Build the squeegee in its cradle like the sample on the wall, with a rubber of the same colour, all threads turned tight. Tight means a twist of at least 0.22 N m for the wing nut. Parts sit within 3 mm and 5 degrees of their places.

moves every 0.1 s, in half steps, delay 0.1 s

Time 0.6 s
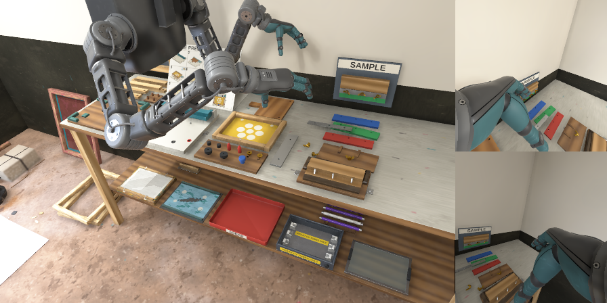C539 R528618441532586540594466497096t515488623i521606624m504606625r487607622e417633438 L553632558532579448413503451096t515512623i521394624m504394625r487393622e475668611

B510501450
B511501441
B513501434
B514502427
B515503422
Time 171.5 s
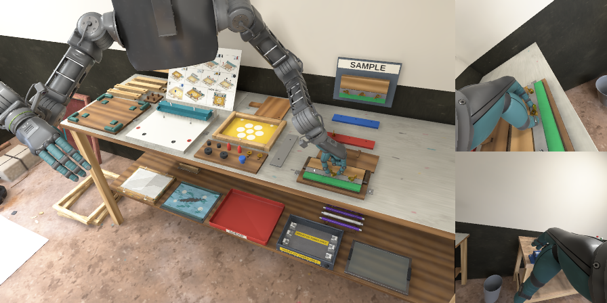C539 R408618387552586498553466422096t515488623i521606624m504606625r487607622e339633476 L576712467500600500405500531011t515469625i516430625m506456574r490460566e549653566

L501500501500564500500t500499500i500509500m501500500r500500501
L501500501500568500500t500496500i500499500m501500500r500500499
L499500501500568500500t500491498i501501499m500500498r500500498e558422522
L499500501500568500500t500486496i502507497m500500497
L500500500500568500500t499489496r500500497
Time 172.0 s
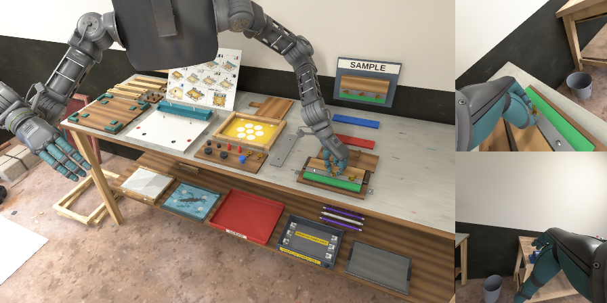C539 R408617387552586498553466422096t515488623i521606624m504606625r487607622e339633476 L576711467500600501434500575003t516465624i515437625m507456573r490460565e562638573

L500500500500568500500t498494498i501508498m500500497r500500497
L500500500499570501500t499495498m500500497
L496502501500570503500t498497499i500505498m500500497r500500497
L497502500500552500500t499495499i501506498m500500497r500499497e547396425
L497500500500526500500i501507498m500500497
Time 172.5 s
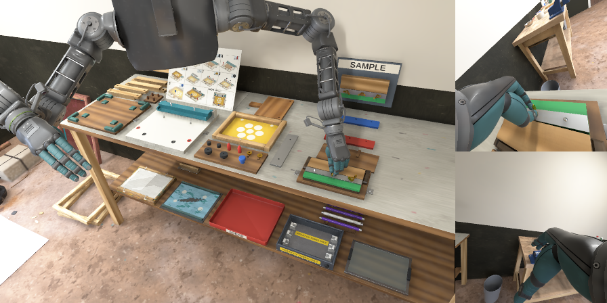C539 R408618387552586498553466422096t515488623i521606624m504606625r487607622e339633476 L577711467501600500488500599000t518457622i516438624m507456568r490460561e578610564

Lt497494498i501507498m500500497r500499497
Lt497494498i501508498m500500497r500499498
hold
Lt496496498i501507498m500499498r500499499
L494504500499508501500i501506498r500499499e504486484
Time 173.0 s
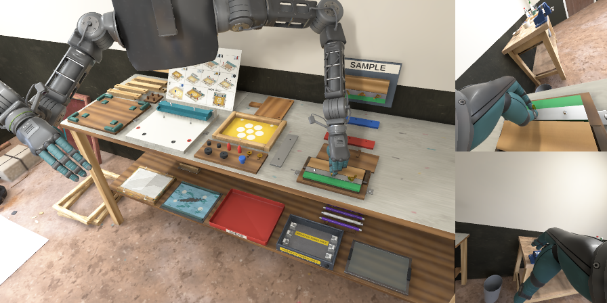C539 R408618387552586498553466422096t515488623i521606624m504606625r487607622e339633476 L577711467501600500500500600000t518457622i515438624m507456564r490458557e581603559

L497504500500516500500t496497499e507476473
L499504501500520500500t497497499i501505499e504488482
L497506503501520501500e500502494
L497506503501520501500i501504499
L497506503500528500500t495497499
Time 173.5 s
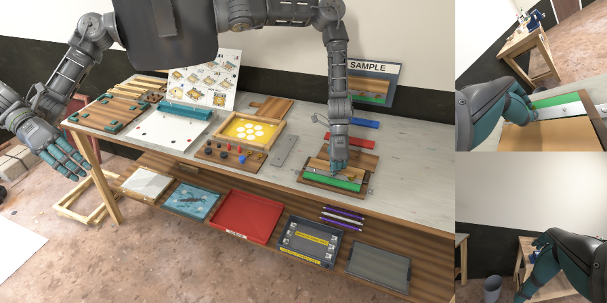C539 R408618387552586498553466422096t515488623i521606624m504606625r487607622e339633476 L577711467501600500509500600000t519458623i516439624m507455563r490457556e582601555

L497506503500536500500t497498499
L497504503499542501500
L499504501499548501500
L496504501499546501500
L496504501500530500500
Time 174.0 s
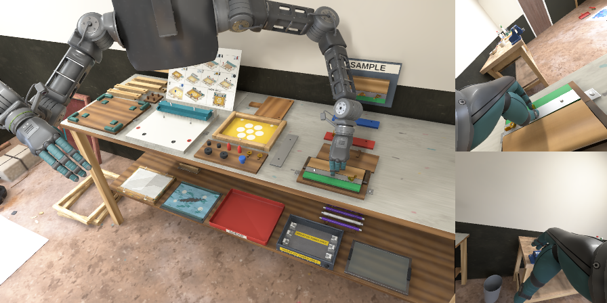C539 R408618387552586498553466422096t515488623i521606624m504606625r487607622e339633476 L577711467501600500540500592000t522457622i515438625m507455563r490457556e578613561

hold
L494504503501504501500
hold
hold
L494504503501518501500
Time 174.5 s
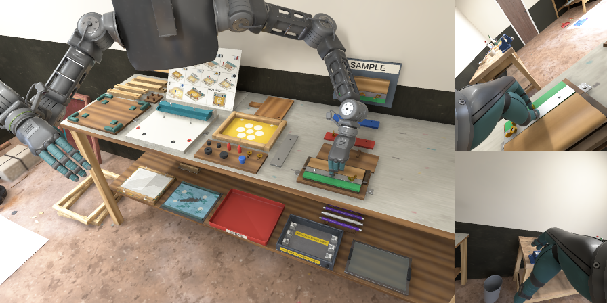C539 R408617387552586498553466422096t515488623i521606624m504606625r487607622e339633476 L577711467501600500551500586000t523458622i515438625m507455563r490457556e577617561

L496504504500534500500
L494504503500542500500
L496504504501542501500
L496504504501542501500i501505499
L496504504501544501500
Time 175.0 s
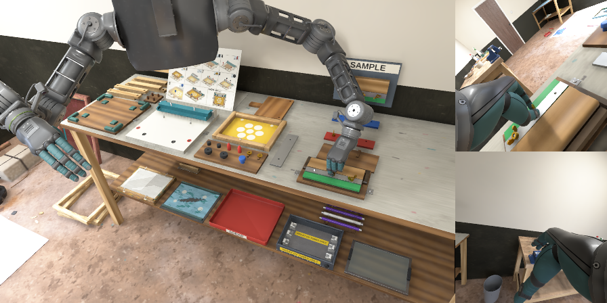C539 R408617387552586498553466422096t515488623i521606624m504606625r487607622e339633476 L577711467501600499570500571000t523457622i515437625m507455563r490457556e575622558

L496504504501544501500
L494504506501544501500
L494504506503542500500
L496504507503540500500
L496504507503528500500
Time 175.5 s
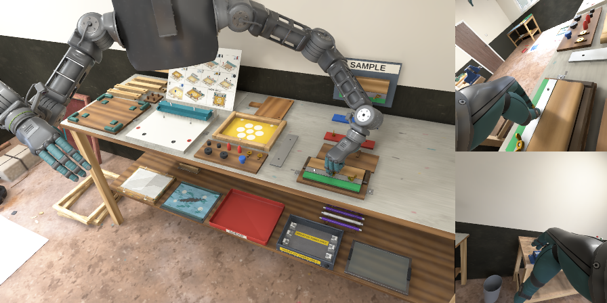C539 R408617387552586498553466422096t515488623i521606624m504606625r487607622e339633476 L577711466500600499590500543000t525457622i515436625m507455563r490457556e574628550

hold
L494504508503506500500
hold
hold
L499502504500500500500
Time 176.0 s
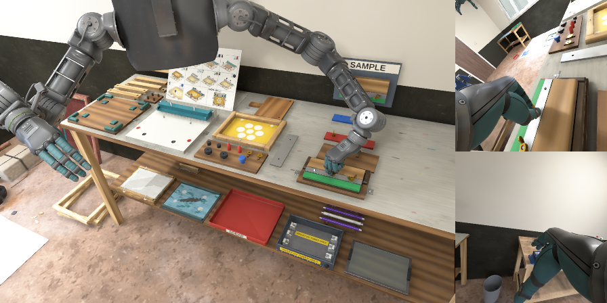C539 R408617387552586498553466422096t515488623i521606624m504606625r487607622e339633476 L577711466500600499595500532000t526456622i515436625m507455563r490457556e573629547

hold
hold
hold
L500500500500500500500
hold
hold
